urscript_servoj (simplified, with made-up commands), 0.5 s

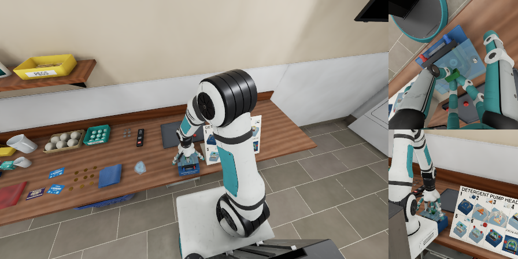R joints -19 23 130 0 27 21, 430 129 119, 0 0 -100, 100 -3 0, 13, tips 0 -15 147, 91 -30 145, 8 12 147, -8 12 146, -99 -32 141. Torso joints 766. Base. Camera 18 171 881, 63 -14 -76, -21 -98 0
servoj([-0.3351, 0.4059, 2.2715, -0.0060, 0.4672, 0.3737])
rq_move(234)
set_thumb([0.000, -0.015, 0.147])
set_index([0.091, -0.030, 0.145])
set_middle([0.008, 0.012, 0.147])
set_ring([-0.008, 0.012, 0.146])
set_little([-0.099, -0.032, 0.141])
set_torso([0.766])
set_base([0.000, 0.000, 0.0000])

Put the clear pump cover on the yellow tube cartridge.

rq_move(222)
set_thumb([0.000, -0.019, 0.147])
set_index([0.090, -0.030, 0.145])
set_middle([0.011, 0.015, 0.147])
set_ring([-0.010, 0.015, 0.146])
set_base([0.000, 0.000, -0.0003])
